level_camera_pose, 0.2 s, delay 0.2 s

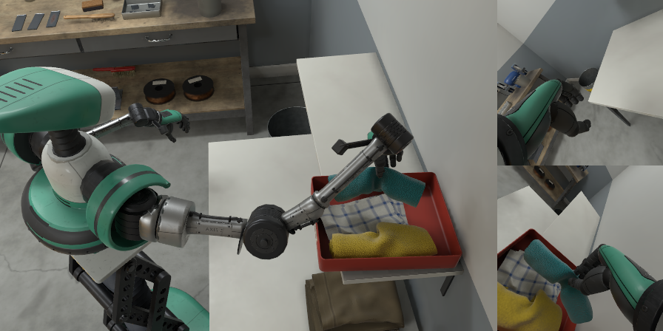R 262 862 759, 21 98 -5, -1 6 100, 4, tips 23 30 126, 21 51 126, 4 47 125, -13 47 122, -27 49 109. L -327 1245 1291, 10 99 10, -69 14 -71, 43, tips 15 -18 124, 21 -76 125, 4 -76 125, -13 -76 121, -28 -78 109. Base. Camera 2241, -4 74 67, 100 6 0
R566716440521598495499506600004t500500500i500500500m500500500r500500500l500500500 L418811573510599510431514429043t500500500i500500500m500500500r500500500l500500500 B500500500

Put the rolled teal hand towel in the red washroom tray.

R565716440521598495495506600000t493519494i499492497m500496499l500501500 Li500499500m500499500
